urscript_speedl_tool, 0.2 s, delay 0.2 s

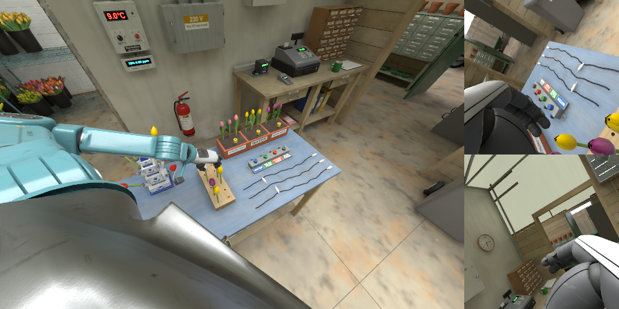R 361 -77 179, -33 22 92, 88 -27 38, 96, tips 15 -12 123, 21 106 124, 4 106 125. L -92 512 382, -5 96 27, -93 5 -36, 35, tips 15 -22 125, 21 -72 125, 4 -72 125. Base. Head 34 49. Camera 777, 0 75 66, 100 0 0

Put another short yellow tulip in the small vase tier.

speedl(in_tool([0.000, 0.000, 0.000, 0.00, 0.00, 0.00]), a=5) # right
rq_move(0) # right
set_thumb([0.000, 0.000, 0.000]) # right
set_index([0.000, 0.000, 0.000]) # right
set_middle([0.000, 0.000, 0.000]) # right
speedl(in_tool([0.113, -0.020, 0.036, 0.12, -0.01, 0.69]), a=5) # left
rq_move(161) # left
set_thumb([0.000, 0.000, 0.000]) # left
set_index([0.000, 0.000, 0.000]) # left
set_middle([0.000, 0.000, 0.000]) # left
set_base([0.000, 0.000, 0.00])
set_head([0.00, 0.00])
